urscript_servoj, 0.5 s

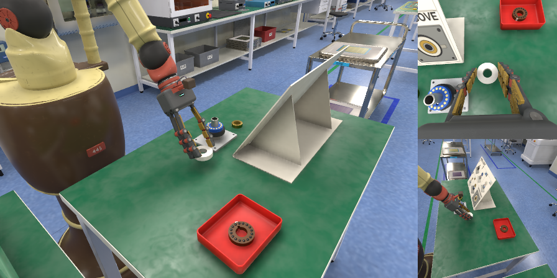R joints -28 -24 91 86 -101 17 -52, 503 159 63, 56 -3 -83, -5 -100 0, 55. Torso joints 260. Camera 908 -298 486, -53 65 -55, 78 62 -3
servoj([-0.4835, -0.4190, 1.5894, 1.5006, -1.7685, 0.2958, -0.9073])
rq_move(149)
set_torso([0.260])

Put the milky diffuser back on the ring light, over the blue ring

servoj([-0.6303, -0.3690, 1.2746, 1.7261, -1.6120, 0.3017, -1.0531])
rq_move(168)
